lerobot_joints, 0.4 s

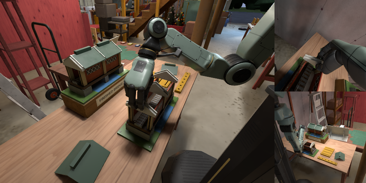R joints -87 12 106 35 -99 -56, -19 479 186, -1 1 -100, -90 43 1, 13, tips 20 38 148, 31 70 150, 8 70 150, -13 52 68. Torso joints 783. Base. Camera -385 478 508, 81 4 -59, 6 -100 2
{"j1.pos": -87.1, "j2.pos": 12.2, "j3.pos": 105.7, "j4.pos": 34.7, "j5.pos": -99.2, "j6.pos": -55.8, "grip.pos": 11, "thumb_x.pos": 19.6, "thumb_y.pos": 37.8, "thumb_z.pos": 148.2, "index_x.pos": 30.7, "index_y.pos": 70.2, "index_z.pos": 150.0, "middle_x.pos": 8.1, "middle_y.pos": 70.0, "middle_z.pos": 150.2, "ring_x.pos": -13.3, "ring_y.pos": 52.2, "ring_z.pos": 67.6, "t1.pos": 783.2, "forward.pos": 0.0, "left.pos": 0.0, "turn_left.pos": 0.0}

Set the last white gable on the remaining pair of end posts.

{"j1.pos": -87.2, "j2.pos": 12.3, "j3.pos": 105.8, "j4.pos": 34.7, "j5.pos": -99.4, "j6.pos": -55.6, "grip.pos": 15, "thumb_x.pos": 19.6, "thumb_y.pos": 35.2, "thumb_z.pos": 148.0, "index_x.pos": 31.0, "index_y.pos": 72.5, "index_z.pos": 150.2, "middle_x.pos": 8.2, "middle_y.pos": 72.4, "middle_z.pos": 150.5, "ring_x.pos": -13.3, "ring_y.pos": 52.2, "ring_z.pos": 67.6, "t1.pos": 783.1, "forward.pos": 0.1, "left.pos": 0.0, "turn_left.pos": 0.0}
